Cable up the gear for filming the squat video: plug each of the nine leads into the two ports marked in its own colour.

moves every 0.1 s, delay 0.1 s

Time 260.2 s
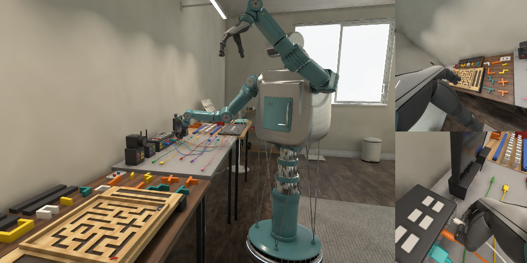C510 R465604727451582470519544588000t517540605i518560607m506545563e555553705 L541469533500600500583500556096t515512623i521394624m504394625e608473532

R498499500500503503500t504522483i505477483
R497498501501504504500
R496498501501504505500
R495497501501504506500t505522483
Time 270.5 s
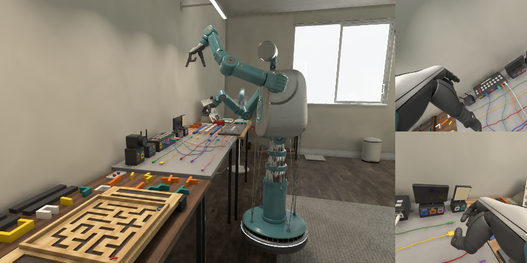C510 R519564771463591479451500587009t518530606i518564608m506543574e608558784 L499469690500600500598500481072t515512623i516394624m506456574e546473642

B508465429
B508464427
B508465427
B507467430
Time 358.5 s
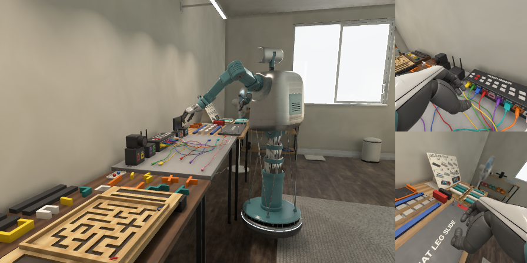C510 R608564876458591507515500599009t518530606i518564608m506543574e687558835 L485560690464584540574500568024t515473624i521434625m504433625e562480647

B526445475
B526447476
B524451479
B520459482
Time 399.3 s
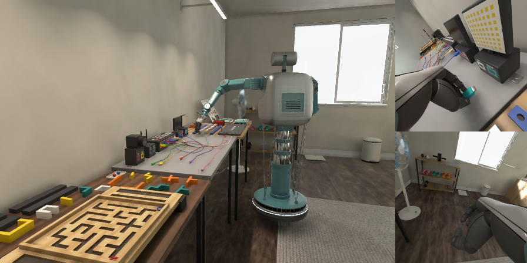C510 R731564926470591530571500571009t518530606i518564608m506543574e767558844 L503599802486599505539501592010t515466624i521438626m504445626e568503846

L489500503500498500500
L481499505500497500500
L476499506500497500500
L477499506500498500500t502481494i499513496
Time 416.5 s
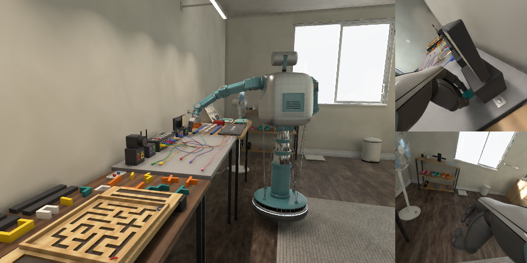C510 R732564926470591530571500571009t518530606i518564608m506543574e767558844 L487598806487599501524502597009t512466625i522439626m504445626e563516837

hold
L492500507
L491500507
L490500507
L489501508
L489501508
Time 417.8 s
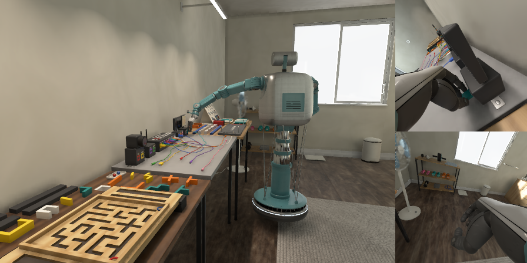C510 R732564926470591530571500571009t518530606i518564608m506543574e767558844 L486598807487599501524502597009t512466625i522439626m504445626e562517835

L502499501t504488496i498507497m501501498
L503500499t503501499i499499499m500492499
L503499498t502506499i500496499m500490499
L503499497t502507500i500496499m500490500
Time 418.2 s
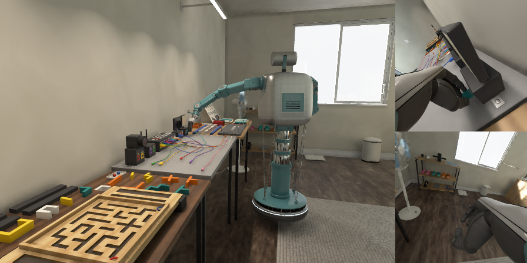C510 R731564926470591530571500571009t518530606i518564608m506543574e767558844 L487598806485599502525502597016t514469624i521436625m504438625e563514838

Lt501506500m500495500
L501500500t501502500i500499500
L501498500
L503494499t500499500
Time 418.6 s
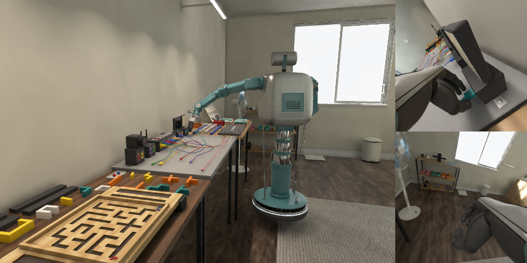C510 R731564926470591530571500571009t518530606i518564608m506543574e767558844 L487598806485599502525501597025t515473624i521434625m504433625e563513838

L506491499
L510486498500500501500
L514482496500500502500e509480516
L521478495501500504500e514473520
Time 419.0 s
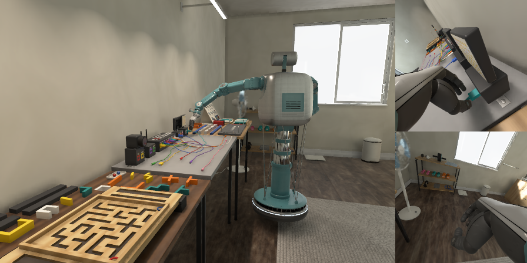C510 R731564926470591530571500571009t518530606i518564608m506543574e767558844 L491592805484599503525502597024t515473624i521434625m504433625e566507843

L526474493502500506500e516465520
L532472491503500510500
L536472489503500513500
L538474489504500514500
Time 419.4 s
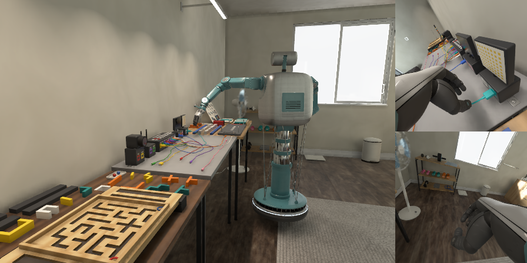C510 R731564926470591530571500571009t518530606i518564608m506543574e767558844 L502582802473596507526501597024t515473624i521434625m504433625e573489851

L538476489504499515500
L534481490504499514500
L528484492503500512500
L520489494502500508500
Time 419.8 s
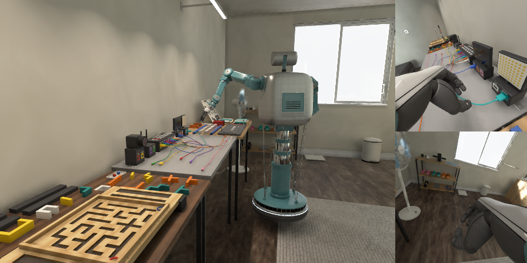C510 R731564926470591530571500571009t518530606i518564608m506543574e767558844 L517571798451586513525500597024t515473624i521434625m504433625e575474848

L512494497502500505500
L505497498
L501499499500500501500
L500500500
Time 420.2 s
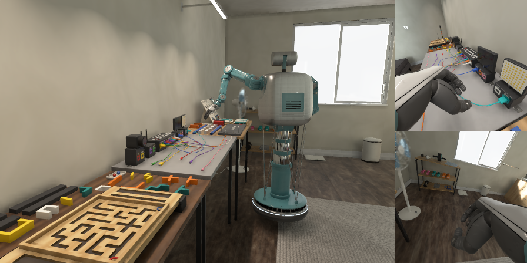C510 R731564926470591530571500571009t518530606i518564608m506543574e767558844 L520569797447584514525500597024t515473624i521434625m504433625e575471847

hold
hold
Lt499504501i499494502m500504498
Lt499516503i498481503m501516486
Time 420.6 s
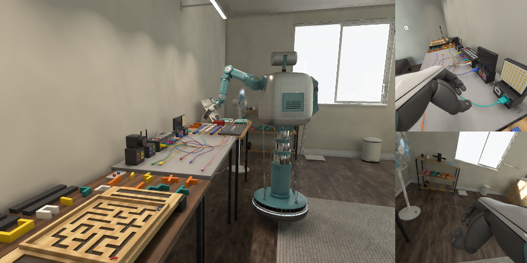C510 R731564926470591530571500571009t518530606i518564608m506543574e767558844 L520569797447584514525500597027t515475625i521430626m504436623e575471847

Lt500529501i496469500m501523468
Lt500533498i495469497m501516462
Lt501524496i496480496m501506467
Lm501500482
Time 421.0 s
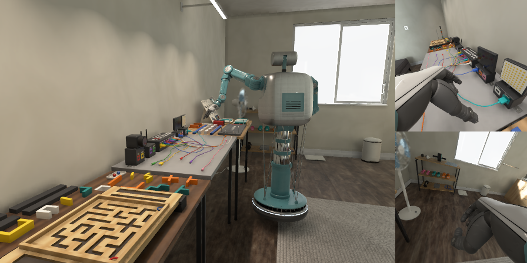C510 R731564926470591530571500571009t518530606i518564608m506543574e767558844 L520569797447584514525500597066t515508624i516397625m505456583e575471847

Lm501500492
Lm500500497
B500500501
Lm500500499 B497503508
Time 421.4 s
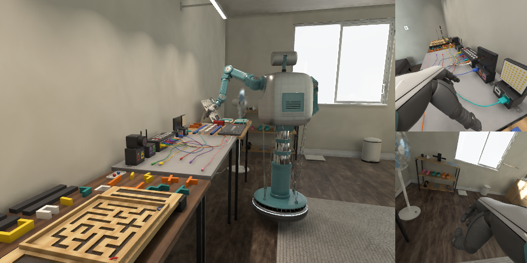C510 R731564926470591530570500571009t518530606i518564608m506543574e767558844 L520569796447584514525500597071t516512623i515394624m506456575e575471847

B493508521
B489512535
B485516548
B481520558
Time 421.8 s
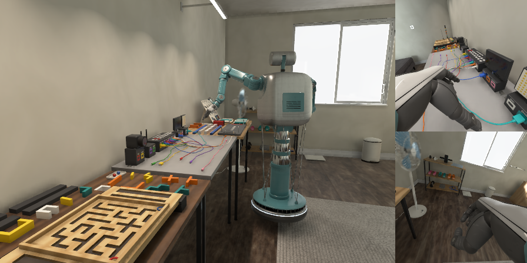C510 R712564925467591526563500578009t518530606i518564608m506543574e757558847 L516569775446584508515500599071t516512623i515394624m506456574e565472830

B478523565
B476524570
B476524571
B478522568
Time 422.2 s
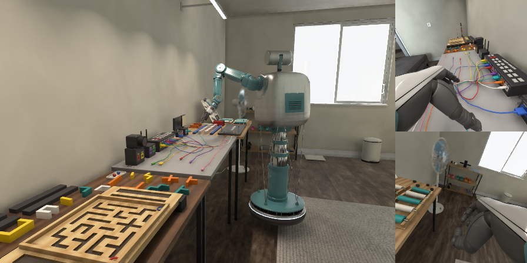C510 R668564914462591518543500590009t518530606i518564608m506543574e733558850 L513569722446584496491500600071t516512623i515394624m506456574e549471792

B480520561
B482518553
B486515542
B491510529
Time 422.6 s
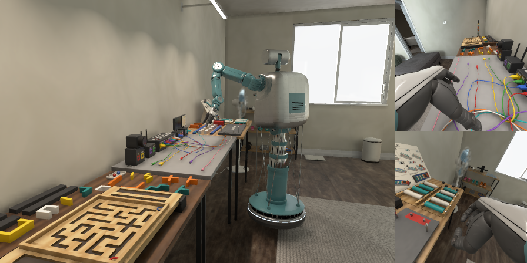C510 R644564903460591513530500595009t518530606i518564608m506543574e714558848 L518569691447584488478500597071t516512623i515394624m506456574e543471761

B496505515
hold
hold
hold
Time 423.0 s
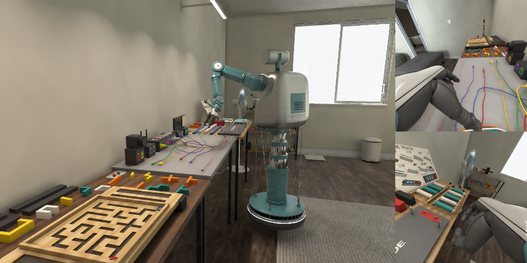C510 R640564902459591511527500596009t518530606i518564608m506543574e712558848 L519569686447584486475500597071t516512623i515394624m506456574e543471756

hold
hold
hold
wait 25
L500500500500501500500
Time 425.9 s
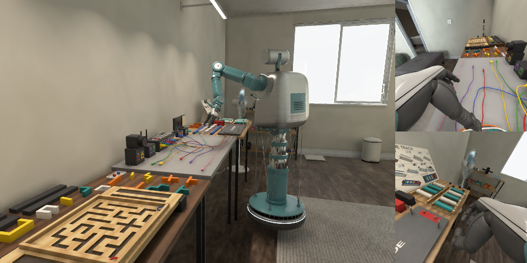C510 R640564902459591511527500596009t518530606i518564608m506543574e712558848 L519569686447584486475500597071t516512623i515394624m506456574e543471756

L499499500499502499500
L499498499499502499500
L499498499499503499500e500501502
L499498499498505498500e500502503
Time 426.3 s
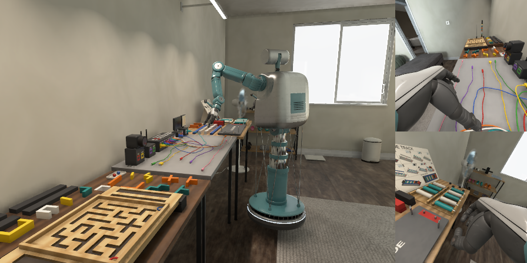C510 R640564902459591511527500596009t518530606i518564608m506543574e712558848 L519569686448584487478501598071t516512623i515394624m506456574e543471756

L498497499498506497500e501502505
L498496499498507497500
L499496500497507497500e501502505
L499496500497508496500e501504507
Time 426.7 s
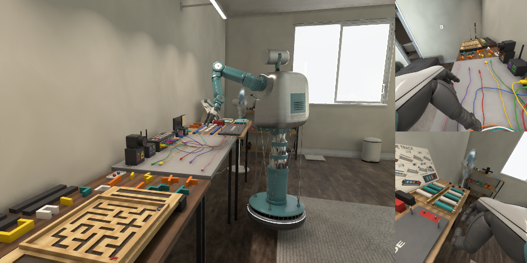C510 R640564902459591511527500596009t518530606i518564608m506543574e712558848 L518567685450586489488506599071t516512623i515394624m506456574e543472758

L499496500497509495500e501504507
L499496500497510494500e502504508
L500496501497511493500e502504507
L501496502498511493500e502504507
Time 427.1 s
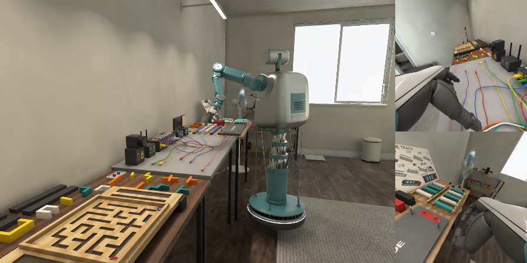C510 R640564901459591511527500596009t518530606i518564608m506543574e712558848 L518566686457590492503511599071t516512623i515394624m506456574e544474761

L502496502498512492500e502504508
L504498502497512491500e502507510
L505498503497512490500e502506508
L508498504498513489500e502506508
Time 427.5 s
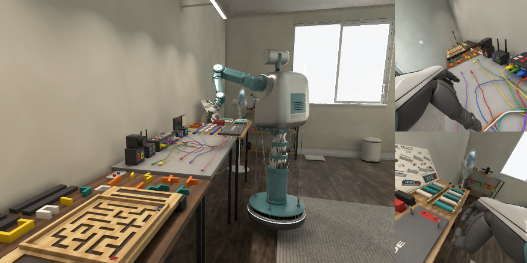C510 R640564902459591511527500596009t518530606i518564608m506543574e712558848 L520565687468595495522512597071t516512623i515394624m506456574e545476765

L510498504499513488500e503506511
L513499504499512486500e503507510
L515498503498512485500e503508511
Re500500500 L518495500497511484500e504513514
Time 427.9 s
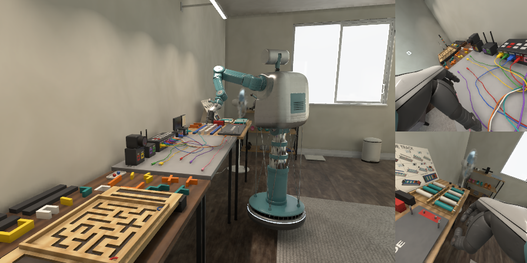C510 R640564902459591512527500596009t518530606i518564608m506543574e712557847 L526564689486599497542508590071t516512623i515394624m506456574e546479770

L521493496496511484500e504523516
L517487492493510486500e505533519
L506483487490508491500e506543519
L493481485489507499500e506548513
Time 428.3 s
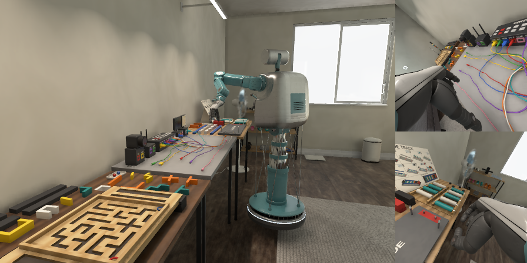C510 R640564902459591511527500596009t518530606i518564608m506543574e712558848 L533559685504599488556508583071t516512623i515394624m506456574e548492777

L483480487489508505500e507552509
L476480491489510507500e509555504
L471481497489513508500e512557500
L470484503490515507500e515557496
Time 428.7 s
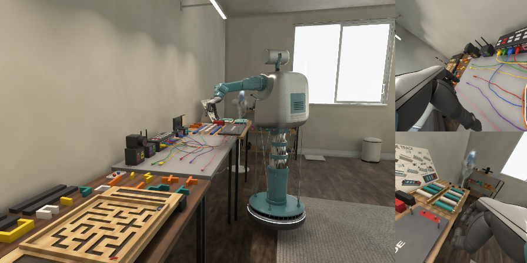C510 R640564902459591511527500596009t518530606i518564608m506543574e712558848 L523550680493596472565525571071t516512623i515394624m506456574e552515780

L471488510491518505500e517556492
L472492516492520503500e520555488
L474498521493521501500e524554483
L478506526494522498500e527552479
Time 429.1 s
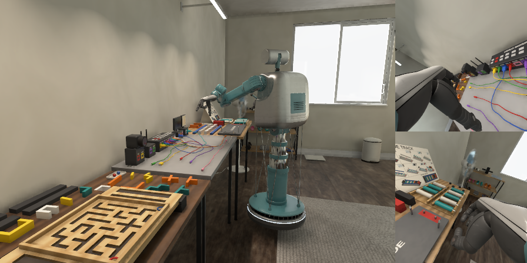C510 R640564902459591511527500596009t518530606i518564608m506543574e712558848 L510546686480591465581536547071t516512623i515394624m506456574e560538775

L483515530495523495500e529549476
L490522533496523492500e531546472
L497529534497523489500e534542468
L505536532498523485500e536537465
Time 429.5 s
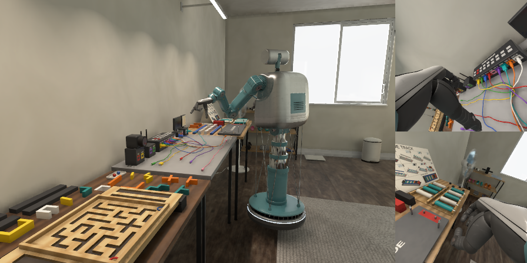C510 R640564902459591511527500596009t518530606i518564608m506543574e712558848 L506555700479592466595527515071t516512623i515394624m506456574e574558763

L513541530499522483500e537532462
L519542526499520483500e537528459
L519536521499516485500e533522455
L509520518500511491500e525515449
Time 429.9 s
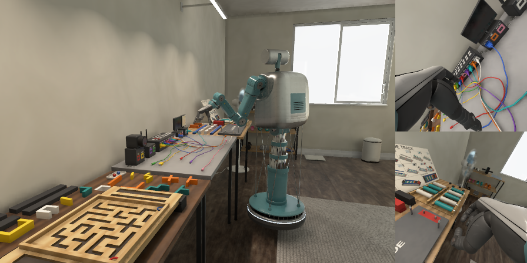C510 R640564902459591511527500596009t518530606i518564608m506543574e712558848 L513572712492594467599503486071t516512623i515394624m506456574e590570746

L491499519501505501500e512506443
L473479525504501512500e498499443
L464467534507500519500e487493449
L463461543511502522500e482488456
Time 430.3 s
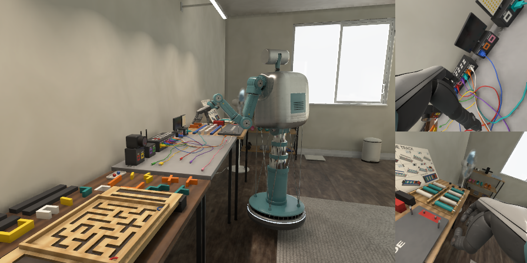C510 R640564901459591511527500596009t518530606i518564608m506543574e712558848 L504566723480594471597515482071t516512623i515394624m506456574e590571723

L468460550514504521500e479484461
L475464556516506519500e479482465
L484471560517509516500e479481468
L494479562517511512500e480479470
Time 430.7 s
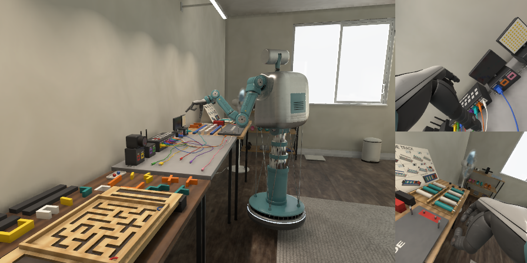C510 R640564901459591511527500596009t518530606i518564608m506543574e712558848 L493553746456589493588542481071t516512623i515394624m506456574e581563708

L503487561518513507500e481478473
L510494559518514503500e482477476
L517502555517514499500e482476478
L523508551516513496500e483476481
